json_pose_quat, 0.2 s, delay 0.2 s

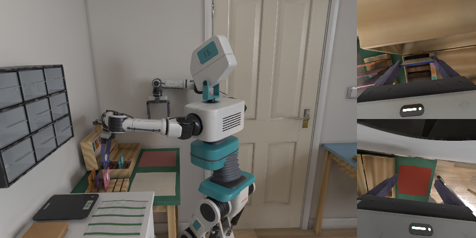R 567 -31 261, 0 0 -100, -72 -69 0, 128. L 563 411 121, 15 16 -98, 72 -70 -1, 108. Base. Camera -696 998 700, 69 -67 -27, -70 -71 -3
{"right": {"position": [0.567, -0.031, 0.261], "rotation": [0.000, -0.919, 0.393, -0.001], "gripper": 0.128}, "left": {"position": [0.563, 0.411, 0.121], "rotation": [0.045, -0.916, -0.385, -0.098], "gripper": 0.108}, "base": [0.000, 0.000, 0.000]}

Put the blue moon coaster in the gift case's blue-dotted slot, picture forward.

{"left": {"position": [0.563, 0.411, 0.111], "gripper": 0.101}}
